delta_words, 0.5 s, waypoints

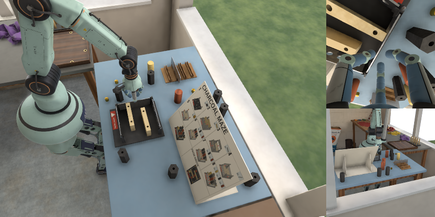R -134 840 620, -1 100 -3, -21 3 98, 25, tips 0 -21 147, 18 10 146, -18 10 147. Base. Camera 932, 1 84 55, 100 -1 0

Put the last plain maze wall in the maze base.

R right 85 up 17 away 96 cw 33 tipright 1 open 1t500500500i500501500m500500500 B500500500
